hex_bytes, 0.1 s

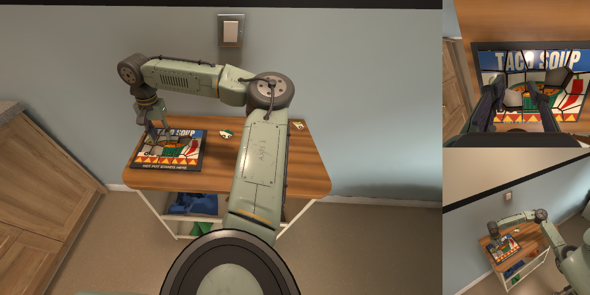R -232 443 457, 0 100 -1, 100 0 -8, 45. Base. Camera 1341, 0 75 66, 100 0 0

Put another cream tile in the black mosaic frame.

81D85F7CA8008037AA829800800800
